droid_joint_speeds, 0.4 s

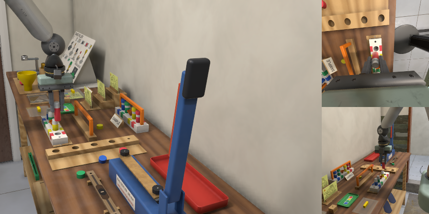R joints 27 17 15 130 -7 34 -98, 403 -92 127, 0 1 -100, -100 0 0, 21. Torso joints 482. Base. Camera 191 -1245 537, 45 83 -33, 88 -47 5

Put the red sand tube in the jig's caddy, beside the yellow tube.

[-0.03, 0.19, -0.07, 0.07, -0.11, -0.26, 0.06, 0.85, 0.000, 0.000, 0.000, 0.000]
